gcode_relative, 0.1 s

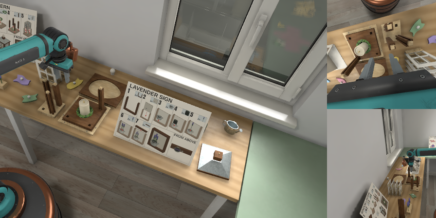R 562 -151 983, 0 -1 -100, 7 100 -1, 42. Base. Camera -259 -740 1953, 65 6 -76, 27 -95 15

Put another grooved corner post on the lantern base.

G91 G1 X-2.1 Y7.4 Z-0.2
